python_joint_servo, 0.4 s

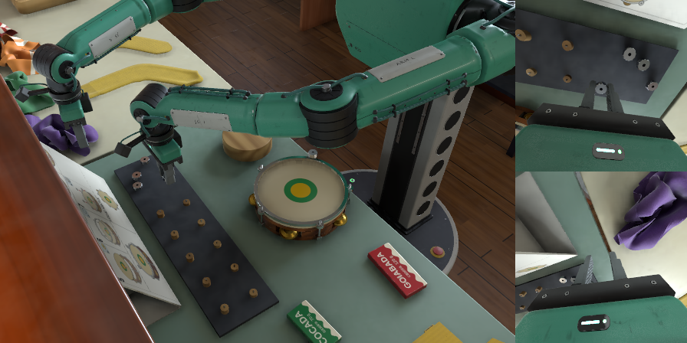R joints 84 26 -90 44 -92 85 -150, 799 -321 91, 0 1 -100, -23 -97 -1, 33. L joints 84 -8 -99 50 90 -80 57, 678 -122 49, -1 -1 -100, -1 -100 1, 21. Torso joints 593. Base. Camera 968 675 877, -40 -58 -71, -82 58 -1
right.servo_j([1.475, 0.461, -1.565, 0.760, -1.600, 1.477, -2.611])
right.gripper.move(0.033)
left.servo_j([1.458, -0.131, -1.720, 0.866, 1.579, -1.388, 0.999])
left.gripper.move(0.021)
torso.move(0.593)
base.move(0.000, 0.000, 0.000)

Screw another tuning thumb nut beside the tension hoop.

right.servo_j([1.474, 0.492, -1.567, 0.904, -1.608, 1.479, -2.271])
left.servo_j([1.547, 0.120, -1.725, 1.347, 1.590, -1.403, 1.292])
left.gripper.move(0.011)
torso.move(0.591)
